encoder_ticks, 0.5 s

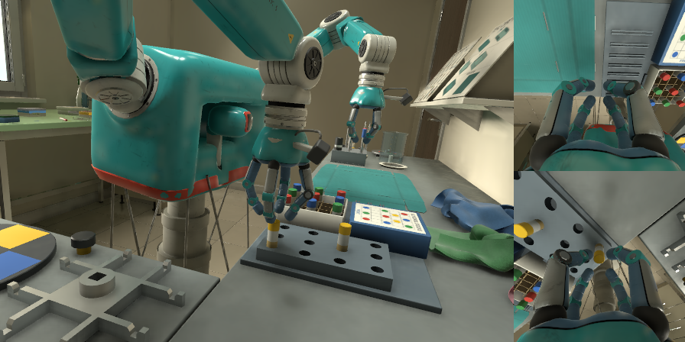R joints 117 71 -108 133 105 -65 -111, 342 -225 89, -1 0 -100, -99 -13 1, 31, tips 0 -22 123, 23 0 123, 0 22 123, -22 0 123. L joints 135 63 -117 116 -53 68 24, 395 192 177, -2 -1 -100, 81 -59 -1, 21, tips 0 17 123, 17 0 123, 0 -17 123, -17 0 123. Torso joints 339. Base. Camera 508 -655 250, -42 88 -22, 89 44 8
3375,2859,821,3564,3238,1308,783,31,0,-22,123,23,0,123,0,22,123,-22,0,123,3586,2760,717,3362,1442,2816,2324,21,0,17,123,17,0,123,0,-17,123,-17,0,123,339,0,0,2048

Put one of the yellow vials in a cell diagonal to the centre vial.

3361,2847,814,3570,3205,1321,801,21,0,-17,123,17,0,123,0,18,123,-16,0,123,3586,2760,717,3363,1442,2816,2324,21,0,17,123,18,0,123,0,-17,123,-17,0,123,339,0,0,2048
